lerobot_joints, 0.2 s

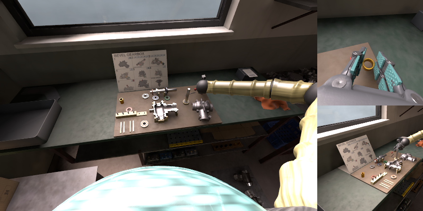R joints 90 50 63 99 29 62 106, 897 -373 66, 70 -32 -64, -46 -89 -6, 32. Torso joints 715. Base. Head -2 49. Camera 128 -4 741, 66 -2 -75, -3 -100 0
{"j1.pos": 90.2, "j2.pos": 50.4, "j3.pos": 63.5, "j4.pos": 98.6, "j5.pos": 29.0, "j6.pos": 61.5, "j7.pos": 106.2, "grip.pos": 28, "t1.pos": 715.3, "forward.pos": 0.0, "left.pos": 0.0, "turn_left.pos": 0.0, "pan.pos": -1.8, "tilt.pos": 48.8}

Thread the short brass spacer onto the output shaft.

{"j1.pos": 91.2, "j2.pos": 48.5, "j3.pos": 66.9, "j4.pos": 95.1, "j5.pos": 47.6, "j6.pos": 61.1, "j7.pos": 103.9, "grip.pos": 18, "t1.pos": 715.3, "forward.pos": 0.0, "left.pos": 0.0, "turn_left.pos": 0.0, "pan.pos": -1.7, "tilt.pos": 48.8}
